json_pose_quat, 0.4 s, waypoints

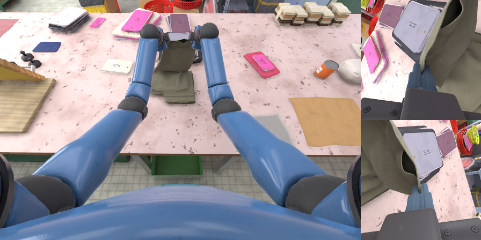R 850 -69 312, 76 19 -62, 65 -21 73, 3. L 854 81 296, 74 -18 -65, -67 -31 -67, 5. Base. Head 0 60. Camera 97 0 784, 50 0 -87, 0 -100 0
{"right": {"position": [0.850, -0.069, 0.312], "rotation": [0.203, 0.675, 0.594, 0.387], "gripper": 0.003}, "left": {"position": [0.854, 0.081, 0.296], "rotation": [0.174, -0.716, 0.560, -0.379], "gripper": 0.005}, "base": [0.000, 0.000, 0.000], "head": [0.000, 1.050]}

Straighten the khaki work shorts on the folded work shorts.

{"right": {"position": [0.724, -0.075, 0.220], "rotation": [0.181, 0.669, 0.617, 0.374], "gripper": 0.000}, "left": {"position": [0.724, 0.077, 0.208], "rotation": [0.172, -0.721, 0.574, -0.348], "gripper": 0.000}, "head": [-0.002, 1.050]}
